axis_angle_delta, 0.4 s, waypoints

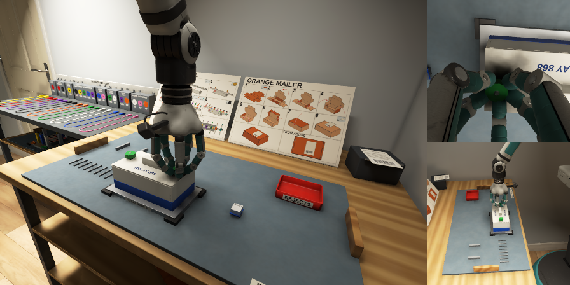R 545 -87 104, 0 0 -100, 88 47 0, 18, tips 0 -19 146, 16 -2 147, 8 12 146, -9 14 146, -18 -5 145. Base. Camera 166 -254 338, 90 21 -38, 25 -97 5

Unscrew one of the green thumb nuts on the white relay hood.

position: -0.2 -0.3 0.0; rotation: -0.01 0.01 1.00 48.6; gripper: 0.3; thumb: 0.0 1.3 -0.7; index: -2.1 0.2 -1.2; middle: -0.7 -1.4 -0.9; ring: 0.7 -1.6 -0.9; little: 1.6 0.5 -0.9
base: 0.0 0.0 0.0
